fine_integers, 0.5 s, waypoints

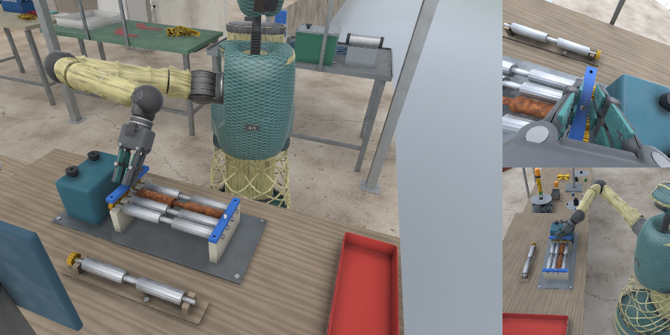R 678 -356 144, 63 -21 -75, -31 -95 0, 21. Base. Camera 1387 -12 703, -81 1 -58, -1 100 4
67793,-35594,14370,27967,-4501,10638,2076,0,0,0

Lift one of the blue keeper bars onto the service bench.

65738,-41577,20028,27917,-4597,10615,20,-2,0,2
